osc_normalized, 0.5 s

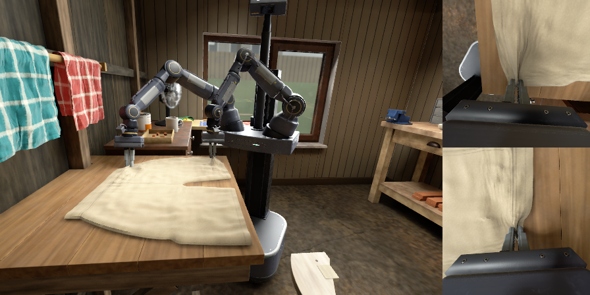R 618 -365 817, 22 14 -96, 55 -84 1, 7. L 308 -127 815, 0 0 -100, 55 -83 0, 6. Base. Camera 1184 368 1156, -85 -43 -28, -46 89 4

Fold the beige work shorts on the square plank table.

[-0.015, 0.023, 0.003, -0.014, 0.007, -0.001, 0.86, 0.015, -0.016, 0.000, 0.006, 0.000, 0.000, 0.99, 0.000, 0.000, 0.000]
